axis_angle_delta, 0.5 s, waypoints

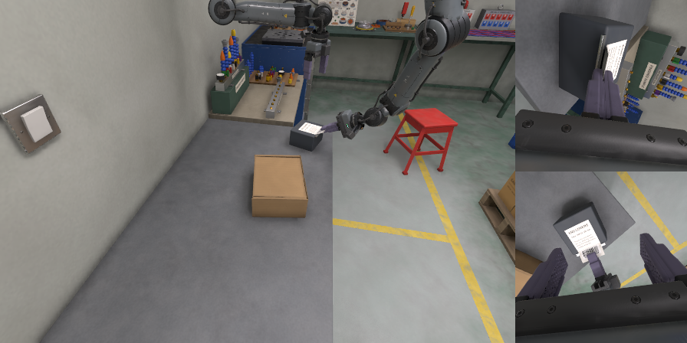R -111 -69 285, 0 -1 -100, -100 7 0, 94. L -55 47 91, 17 -85 -50, 9 -49 87, 0. Base. Camera 892 526 671, -58 -53 -62, -67 74 0

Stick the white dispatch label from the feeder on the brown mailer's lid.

left position: -0.1 0.3 7.2; rotation: 0.43 0.89 -0.15 0.1; gripper: 0.0
base: 0.0 0.0 0.0
